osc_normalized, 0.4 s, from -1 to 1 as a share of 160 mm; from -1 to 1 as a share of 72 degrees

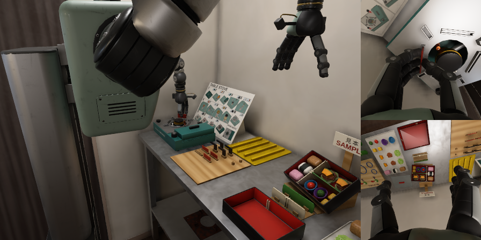R 550 -102 1334, 0 0 -100, 0 100 0, 126, tips 0 -75 145, 23 74 147, 0 74 147, -23 74 147. L 477 694 961, 7 9 -99, -61 -79 -11, 0, tips 0 9 144, 23 -6 147, 0 -7 146, -23 -6 146. Base. Camera 8 -621 1432, 31 89 -34, 94 -34 -3

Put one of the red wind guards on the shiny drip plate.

[0.000, 0.000, 0.000, 0.000, 0.000, 0.000, -1.00, 0.000, 0.000, 0.000, 0.000, 0.000, 0.000, 0.000, 0.000, 0.000, 0.000, 0.000, 0.000, -0.005, 0.014, -0.035, 0.002, -0.002, 0.000, 1.00, 0.000, 0.000, 0.000, 0.000, 0.006, -0.005, 0.000, 0.000, 0.000, 0.000, 0.000, 0.000, 0.000, 0.000, 0.000]
